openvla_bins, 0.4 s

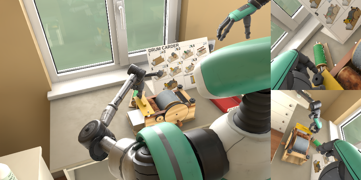R 431 -231 907, 4 81 59, -100 6 0, 96, tips 15 -12 123, 21 106 124, 4 106 125, -13 107 122, -28 104 102. L 22 20 1082, 4 81 59, 6 59 -81, 17, tips 16 -26 124, 15 -71 126, 7 -44 72, -10 -41 64, -21 -40 58. Base. Camera 1655, -5 -80 -59

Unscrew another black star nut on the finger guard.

128 128 128 128 128 128 255 128 128 128 128 128 128 128 128 128 128 128 128 128 128 128 128 128 128 128 128 128 13 114 120 127 142 136 127 128 128 128 128 128 128 128 128 128 128 128 128
